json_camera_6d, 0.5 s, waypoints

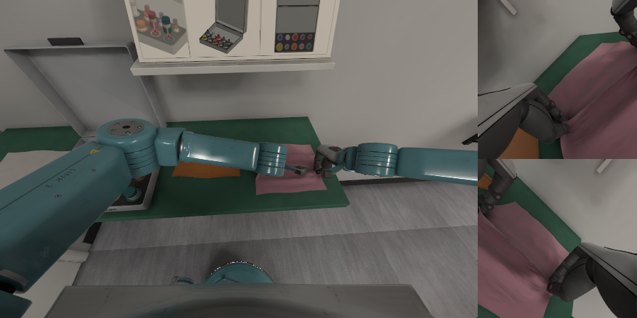R 275 32 564, 0 59 81, -4 -81 59, 3, tips 14 33 123, 18 46 124, 4 56 123. L 79 28 569, 0 58 82, 3 82 -58, 0, tips 16 -31 124, 22 -43 123, 5 -43 123. Base. Camera 490, 0 -59 -81
{"right": {"position": [0.275, 0.032, 0.564], "rotation": [-0.999, 0.034, -0.024, -0.042, -0.810, 0.585], "gripper": 0.003, "thumb": [0.014, 0.033, 0.123], "index": [0.018, 0.046, 0.124], "middle": [0.004, 0.056, 0.123]}, "left": {"position": [0.079, 0.028, 0.569], "rotation": [0.999, -0.026, 0.023, 0.035, 0.815, -0.578], "gripper": 0.000, "thumb": [0.016, -0.031, 0.124], "index": [0.022, -0.043, 0.123], "middle": [0.005, -0.043, 0.123]}, "base": [0.000, 0.000, 0.000]}

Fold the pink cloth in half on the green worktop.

{"right": {"position": [0.277, 0.034, 0.568], "rotation": [-0.999, 0.035, -0.021, -0.041, -0.808, 0.588], "gripper": 0.000, "thumb": [0.018, 0.055, 0.117], "index": [0.019, 0.034, 0.119], "middle": [0.004, 0.052, 0.122]}, "left": {"position": [0.079, 0.028, 0.572], "rotation": [0.999, -0.026, 0.024, 0.035, 0.816, -0.577], "gripper": 0.000, "thumb": [0.018, -0.051, 0.117], "index": [0.019, -0.033, 0.118], "middle": [0.005, -0.040, 0.122]}, "base": [0.000, 0.000, 0.000]}
